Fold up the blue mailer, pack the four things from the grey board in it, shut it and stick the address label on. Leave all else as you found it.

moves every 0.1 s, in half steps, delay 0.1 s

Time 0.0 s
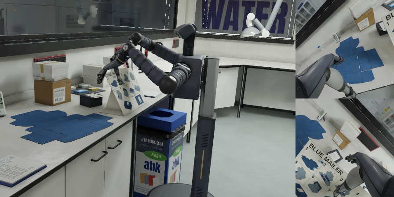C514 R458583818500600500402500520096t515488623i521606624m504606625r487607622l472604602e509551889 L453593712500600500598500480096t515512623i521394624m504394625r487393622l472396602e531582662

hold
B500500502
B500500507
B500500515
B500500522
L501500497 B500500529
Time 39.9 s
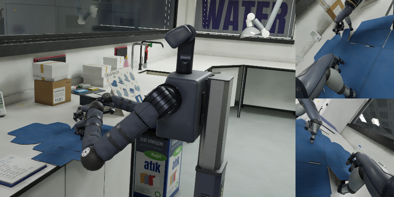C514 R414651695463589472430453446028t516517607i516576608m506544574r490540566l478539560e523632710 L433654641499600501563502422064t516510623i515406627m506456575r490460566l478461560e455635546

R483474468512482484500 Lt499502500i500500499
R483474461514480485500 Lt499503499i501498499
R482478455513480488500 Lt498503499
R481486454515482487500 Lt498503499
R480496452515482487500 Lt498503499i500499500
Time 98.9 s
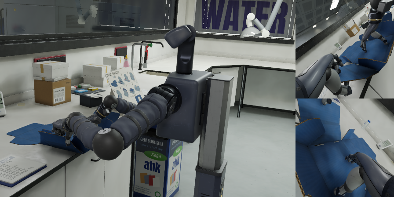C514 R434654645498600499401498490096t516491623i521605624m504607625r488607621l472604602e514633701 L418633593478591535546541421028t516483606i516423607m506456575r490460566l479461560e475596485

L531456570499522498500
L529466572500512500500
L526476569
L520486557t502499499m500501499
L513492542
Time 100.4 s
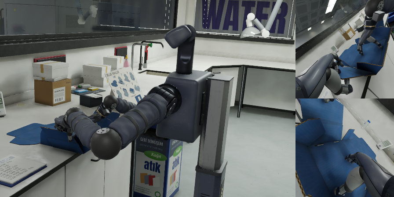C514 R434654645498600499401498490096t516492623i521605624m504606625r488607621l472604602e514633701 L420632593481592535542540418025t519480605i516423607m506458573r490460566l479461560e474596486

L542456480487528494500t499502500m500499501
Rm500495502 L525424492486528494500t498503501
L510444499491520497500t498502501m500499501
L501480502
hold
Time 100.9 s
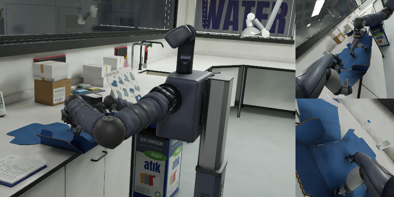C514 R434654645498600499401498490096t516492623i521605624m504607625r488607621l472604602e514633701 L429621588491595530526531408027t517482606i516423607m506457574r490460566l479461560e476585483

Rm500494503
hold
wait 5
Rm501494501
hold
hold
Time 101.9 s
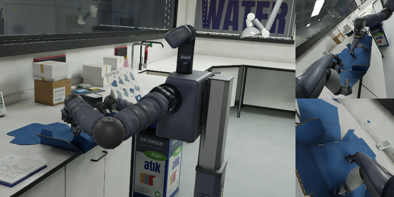C514 R434654645498600499401497490096t516492623i521605624m504606626r488607621l472604602e514633701 L429621588491595530526531408027t517482606i516423607m506457574r490460566l479461560e476586483

L498502501
hold
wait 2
Lt500502504i499497506
Lt502509512i498488514
Lt501519516i499478515
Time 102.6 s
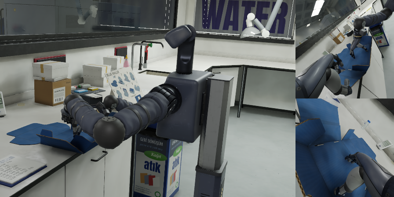C514 R434654645498600499401498490096t516492623i521605624m504606625r488607621l472604602e514633701 L429621588491595530526531408028t517483607i516422609m506457574r490460566l479461560e476586483

Lt497525511i500477508
Lt499519504i501486502
Rm500495502 Lt499511500i501494500
Lt499504500
hold
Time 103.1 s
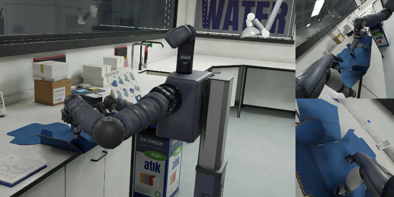C514 R434654645498600499401498490096t516492623i521605624m504606625r488607621l472604602e514633701 L429621588491595530526531408070t516511623i515394624m506457574r490460566l479461560e476586483

hold
R499498503499502492500 L474498523493514504500t500496501i500503501
R493478498499508492500m500494503 L450494547486528509500t500488502i499511502
R471476482501530496500t499497501m500496502 L441492559483532512500t500486501i499511501
R458488467502550499500t499496500m500503499e444490436 L445490559481534514500t500489500i500513500
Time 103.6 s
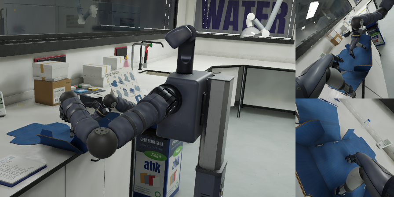C514 R434652644500600499400500492096t516492623i521605624m504602627r488607621l472604602e512632700 L424620593491596526515527405065t515508624i515399625m506457574r490460566l479461560e468600491

R463502463503548501500m500505498 L451488556483534514500i500511500
R474512472501536502500t500498500m500504498 L452488555483532514500i500512500
R487532485500520500500 L451490556483532514500t500497498i500513500
R495542497 L449492558483532514500t500489500i500512500
R501532502 L449498556485528511500t500487500i500505500
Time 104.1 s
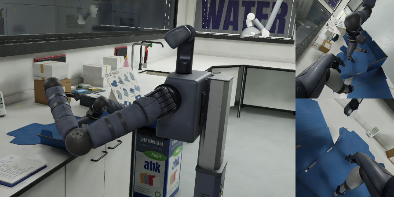C514 R425654637500600500404500527096t515487623i521605624m504607625r488607621l472604602e503632686 L409618608485598514482511402043t515496624i515420625m506457574r490460566l479461560e447607519

R503530503 L446508553488522508500t500488500i500505500
L442526548493512504500t500490500
Rm500500502 L441540544t501493499i502512498m500500499r500500499l500500499
L440546542t501500500i500501500m500499500r499500500l501500500
L446544540t500495499i500506499m500499500r500499500
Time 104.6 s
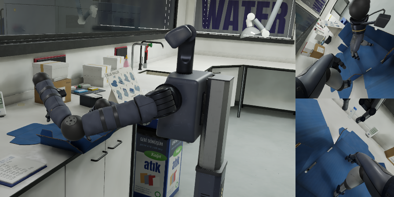C514 R425654637497600501404497528096t515487623i521605624m504606624r488607621l472604602e503633686 L395622621481598507465500406020t515478624i515430625m506457574r490460566l479461559e438604541

Rt500501501m501500502 L462542527t501482496i501515496m500500498r500499498l500500498
L482538510t500498500i500501500m500500501r501500500l499500500e501506504
L492536502t499505502i499491502r500501501l500500501
Rt500502501 L494534500t499510502
R501528504498500492500m501500502 L494534502
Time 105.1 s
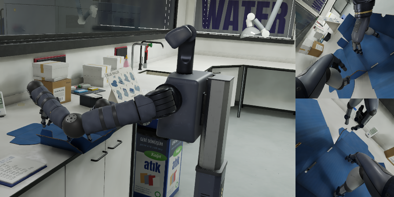C514 R425654637497600501404497528096t515487622i521605624m504606625r488607621l472604602e503633686 L388632627481598507465500406013t515473624i516435625m506456574r490460566l478461559e437605548

Rt501502501 L496536501
L496536501
Rt501503501 L494532502
L494522502500500500500
hold
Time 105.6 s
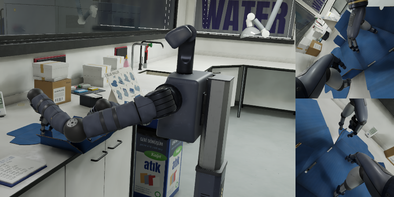C514 R426654637496600501404496528096t515488623i521605624m504607625r488607621l472604602e503633686 L388640627481598508465500406020t515478624i515429626m506456575r490460566l479461560e439609548

hold
R499530503
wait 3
L494506500
L492506501
hold
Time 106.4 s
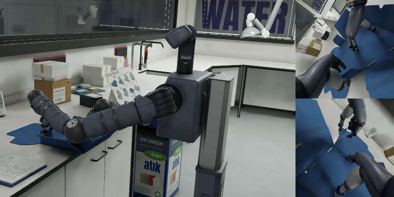C514 R425654637496600501404496528096t515487623i521605624m504606625r488607621l472604602e503633686 L388641627480598508465500406020t515478624i515429626m506456575r490460566l479461560e439609548

hold
hold
Rt502503501 Lt500495500i500506500
hold
Li500506499
Lt500496500i500507499
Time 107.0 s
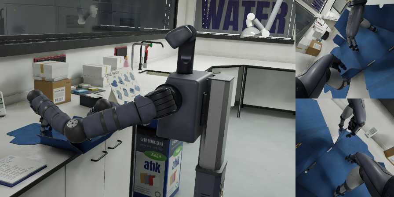C514 R425654637496600501404496528096t515487623i521605624m504606625r488607621l472604602e503633686 L388641627480598508465500406014t515473624i515434626m506456575r490460566l479461560e439609548

Li500505500
Rt502504501 Lt500497500
Lt500496500i500504500
Rm501500501 Li501505500
Lt500496500i501505500
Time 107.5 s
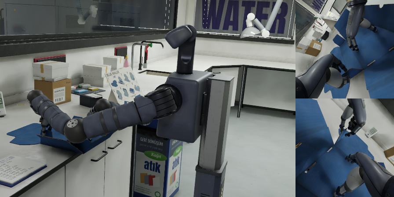C514 R425654637496600501404496528096t515487623i521605624m504606625r488607621l472604602e503633686 L388641627480598508465500406005t515468624i516441625m506456575r490460566l479461560e439609548

Lt500496500i501505500
Rt502505502 Lt500496500i500505500
Rt502506502 Lt500496500i500505500
Lt500496500
Rt502506501 Lt500499500
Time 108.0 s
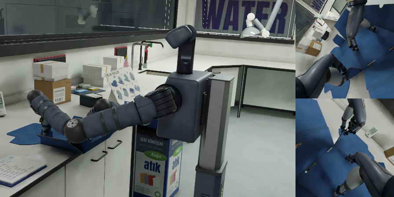C514 R426654637497600501404496528096t515488623i521605624m504607625r488607621l472604602e503633686 L388641627480598508465500406000t515463624i516447626m506456575r490460566l479461560e439609548

Lt501489496i502512495m500500498r500499499l500500499
Lt503476490i505523489m500500497r500500497l500500497
Rt502507502 Lt505466483i507531482m500500497l501500497
Rt502505501 Li506529483m500500497r500500497
Rt502504501 L498502501t505466483i507531482m500500497r500500497l501499497
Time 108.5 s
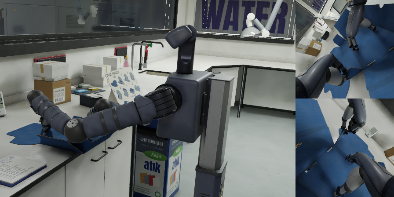C514 R426654637497600500404497528096t515488623i521605624m504607625r488607621l472604602e503633686 L388641627480598508465500406000t515462624i517451625m506456572r490460563l479461557e439609548

L505498496m500500497r500500497
L512494492m500500497r500500497l500500498
Rm501499502 L520492490i507532481m500500497r500500497l500500498
L527494487500500500500
L535496485m500500497r500499498l500499498
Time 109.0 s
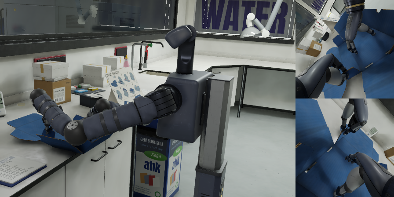C514 R426654637497600501404497528096t515488623i521605624m504607625r488607621l472604602e503633686 L392639626480598508465500406000t515461624i517450625m506456567r490460559l479460553e440610544

Rm501499501 L539500483501500502500
L540508481502500508500
L542514480505502509500m500499498r499499499l500499499
L543520482505502509500
Rm500499502 L539526483503500510500
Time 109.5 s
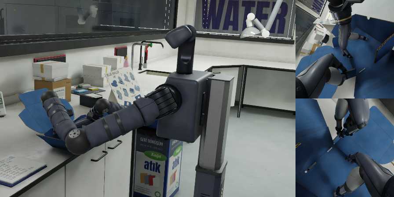C514 R425654637497600500404497528096t515488622i521605624m504607625r488607621l472604602e503633686 L401638622473596511465501406000t514461624i517450625m506456564r490459557l478459552e444614532

L535532485503500510500r500499499
L530534488502502508500
L522536491502502506500
L517534493502500506500
Rm501498502 L511530494501500504500
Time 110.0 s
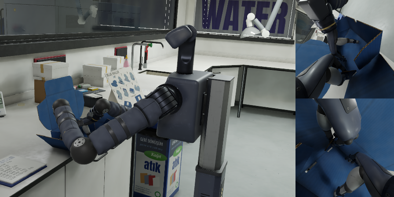C514 R426654637497600500404497528096t515488623i521605624m504607625r488607621l472604602e503633686 L410644618462591515465501406000t513461624i517450625m506455563r490458556l478458551e450618522

L505524496
L499518498499500498500
hold
Lt508468483r500499499
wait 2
Rm501497502
hold
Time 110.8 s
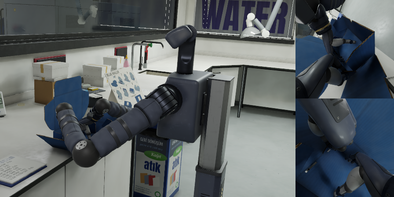C514 R426654637497600501404497528096t515488623i521605624m504607625r488607621l472604602e503633686 L411647617460590516465502406000t514461624i517450625m506455563r490457556l478458551e453619519

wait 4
Rm501497501 Lt509468484
hold
hold
hold
Rt502504500
Rm501496502
hold
hold
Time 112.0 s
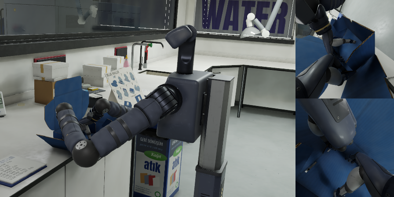C514 R426654637497600500404497528096t515488622i521605624m504607625r488607621l472604602e503633686 L411647617460590516465502406000t514461624i517450625m506455563r490457556l478458551e453619519

Rt502505502
hold
hold
Rt502505501m501496503
hold
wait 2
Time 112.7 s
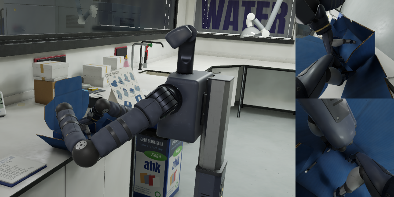C514 R426654637497600501404497528096t515488622i521605624m504607625r488607621l472604602e503633686 L411647617460590516465502406000t514461624i517450625m506455563r490457556l478458551e453619519

Lt510467483i507532482
hold
hold
Rm500495501
Rt501504501
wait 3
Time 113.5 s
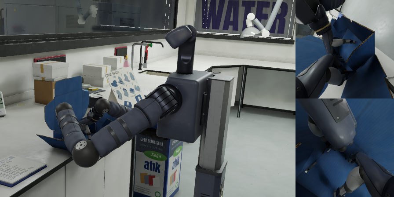C514 R425654637497600500404497528096t515487622i521605624m504607625r488607621l472604602e503633686 L411647617460590516465502406000t515461624i517450625m506455563r490457556l478458551e453619519

Rm501495502
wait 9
Rm501495503
hold
hold
Rm501495502
hold
R503508503 L496512501496500495500
R507476502 L496514501494500489500
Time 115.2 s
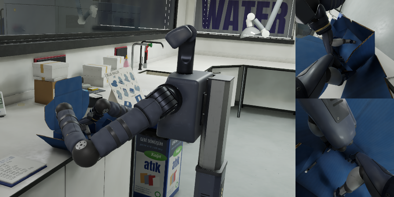C514 R426654637496600501404496528096t515488622i521605624m504606626r488607621l472604602e503633686 L411647617460590516465502406000t515461624i517450625m506455563r490457556l478458551e453619519

R518438503498496494500t500502500e481470514 L496514501494500489500
R539412504499492496500t499498500m499501499e475444541
R567426512498480494500t499496500m499504498e491430578 L497514499
R595454520499464490500e520444596
R604482523499460484500e538474580
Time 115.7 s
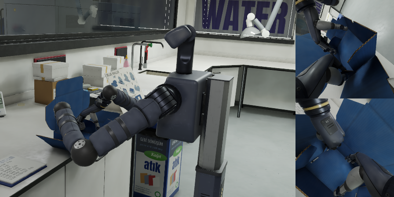C514 R437638639501600500402501518096t515488623i521605624m504605626r488607621l472604602e500623695 L412647617464592515465501406000t515461624i517450625m506455563r490457556l478458551e452619520

R600502516499464477500e540498552
R564536509498474475500e534512527
R518574505499488477500
R490580503501498483500
R483562505501500489500t500502501i500498501m500499500r500498500l500499501
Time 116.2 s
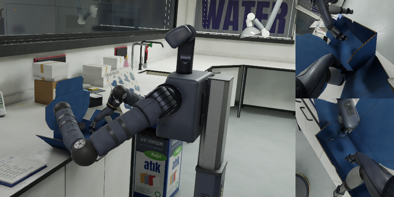C514 R455647642520598501402520495096t515488623i521605624m504606625r488607621l472604602e509622707 L412647617464592514465501406000t515461624i517450625m506455563r490457556l478458551e452619520

R485534505500500494500t500504501i500496501
R490516503499500492500t500512503i500492502m500499500r500493500l500495503
R489514504501500489500t500529505i500485503m500495501
R488514502500500487500t501542503i500481502m500492502
R490514501500500487500t501538500i500485501m500493502
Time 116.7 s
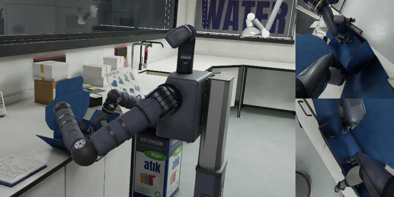C514 R451651642524597501403524495074t515504627i521588629m505599625r488600621l472599605e509624705 L412647617464592514465501406000t515461624i517450625m506455563r490457556l478458551e452619521

R492514502500500487500i500493498m500492501r500497500l500498501
R494514502502500487500t501522493i500482494m500475500r500490500l501492503
R494514502501500485500t503530485i500469489m500462497r500484500l501486504
R492512501500500485500t502517490i500481494m499477498r500489500l500490502 Lt510467483
R488506502501500489500t500501498i500497499m500493499r500490501l499493501
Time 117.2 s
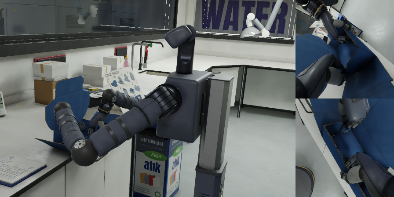C514 R450652642532595502405532495007t517541622i521559624m505566624r488587621l473587609e506623703 L412647617464592514465501406000t515461624i517450625m506455563r490457556l478458551e452619520

R487504500499500490500t498481502i500515501m500510501r500492501l499495500
R487504500499502490500t498481503i500518502m500511502r500492501l500493501
R488502502499502490500t498480502i500516501r500494500l501495500
R490502501501500489500i500507501l501498500
R490504501501500489500t499485500i500513501m500510501r500505500l500505499
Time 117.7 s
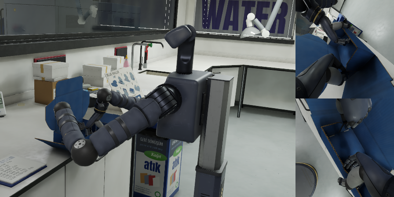C514 R448652642539592502408539496039t515518625i521571625m504573625r488575622l472578610e503621701 L411647617464592514465501406000t515461624i517450625m506455563r490457556l478458551e452619520

R490506501499500492500t499493500i500510501m500508501r500502500l500504500
R488506502499500492500t499490499i500517500m500513501r500506500l500505500e490490495
R488508502501500491500i500518500m499513501r500504500l500502500e487484498
R490510501500500494500t500497499i500519500m499514501e491488499
Rt500498500
